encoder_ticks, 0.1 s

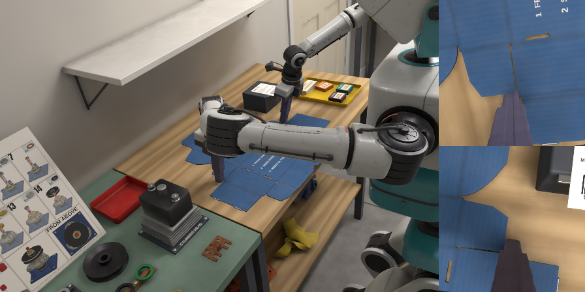R joints 108 38 -124 94 -88 58 56, 550 -221 14, 22 0 -97, -3 -100 0, 0. L joints 101 26 -116 78 -79 68 -44, 564 167 13, 9 0 -100, -100 4 -9, 0. Torso joints 291. Base. Camera -83 849 761, 56 -61 -56, -79 -59 -15
3273,2476,632,3116,1047,2713,2690,0,3193,2347,728,2932,1144,2827,1547,0,291,0,0,2048

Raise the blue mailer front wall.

3276,2524,635,3177,1015,2729,2739,0,3192,2336,730,2949,1139,2822,1547,0,291,0,0,2048
